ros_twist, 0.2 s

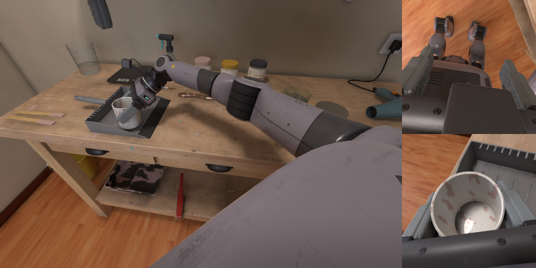R 662 -110 65, 22 79 -58, 96 -26 0, 74. L 340 -34 374, 0 0 -100, 0 -100 0, 94. Camera 126 -49 400, 59 -43 -68, -59 -81 0

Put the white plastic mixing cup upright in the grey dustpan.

right_twist: {linear: {x: 0.002, y: 0.002, z: -0.036}, angular: {x: 0.00, y: 0.00, z: 0.00}}
right_gripper: {position: 0.064}
left_twist: {linear: {x: 0.000, y: 0.000, z: 0.000}, angular: {x: 0.00, y: 0.00, z: 0.00}}
left_gripper: {position: 0.094}
